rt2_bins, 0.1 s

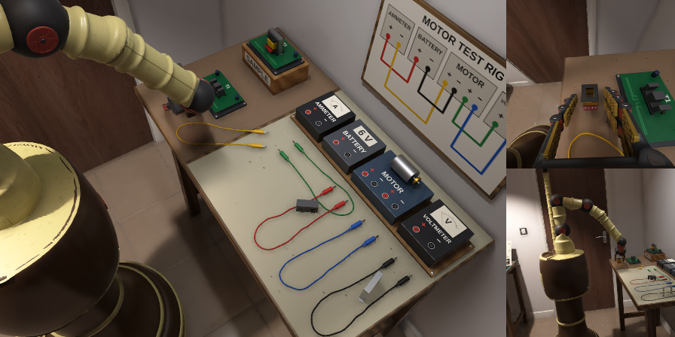R 543 126 881, 15 67 -72, 98 -22 0, 57. Camera 120 -702 1851, 37 43 -83, 75 -66 -1

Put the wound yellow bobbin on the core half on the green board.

0 128 128 128 128 128 128 207
